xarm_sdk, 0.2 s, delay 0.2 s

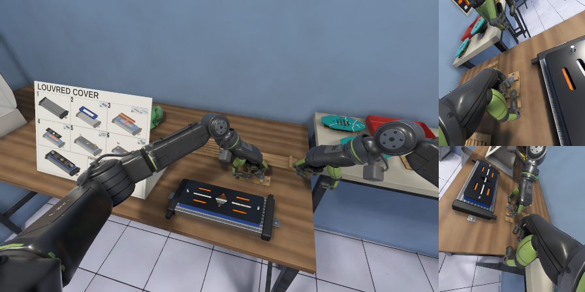R 527 -117 87, 0 0 -100, 35 94 0, 19, tips 17 23 107, 17 70 108, 6 43 74, -10 40 66, -22 39 59. L 569 60 12, -2 -2 -100, -35 94 -1, 19, tips 17 -23 106, 17 -70 107, 6 -43 75, -10 -40 66, -21 -39 60. Base. Camera 105 23 526, 73 22 -64, 28 -96 0
right.set_servo_cartesian([527.2, -117.2, 87.3, -180.0, 0.2, 159.7])
right.set_gripper_position(166)
right.move_thumb(17.2, 23.0, 106.6)
right.move_index(17.1, 70.3, 107.6)
right.move_middle(5.9, 43.2, 73.8)
right.move_ring(-10.0, 40.2, 66.1)
right.move_little(-21.7, 39.3, 59.2)
left.set_servo_cartesian([568.9, 59.6, 12.4, -179.2, -1.8, -159.6])
left.set_gripper_position(166)
left.move_thumb(16.6, -23.1, 106.3)
left.move_index(17.0, -70.3, 107.3)
left.move_middle(6.1, -43.3, 74.5)
left.move_ring(-9.7, -40.2, 66.2)
left.move_little(-21.4, -38.6, 59.6)
base.move(0.0, 0.0, 0.0)

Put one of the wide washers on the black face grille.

right.set_servo_cartesian([527.2, -117.3, 87.2, -180.0, 0.2, 159.7])
right.set_gripper_position(168)
right.move_thumb(17.2, 22.9, 106.6)
right.move_index(17.1, 70.5, 107.7)
right.move_middle(5.9, 43.3, 74.0)
right.move_ring(-10.0, 40.2, 66.2)
right.move_little(-21.5, 39.3, 59.5)
left.set_servo_cartesian([568.4, 60.0, 9.3, -179.2, -1.8, -159.6])
left.set_gripper_position(163)
left.move_thumb(16.7, -23.0, 106.0)
left.move_index(17.0, -69.9, 107.2)
left.move_middle(6.1, -43.4, 74.2)
left.move_ring(-10.3, -40.2, 66.1)
left.move_little(-21.7, -39.3, 58.9)
base.move(0.0, 0.1, 0.0)
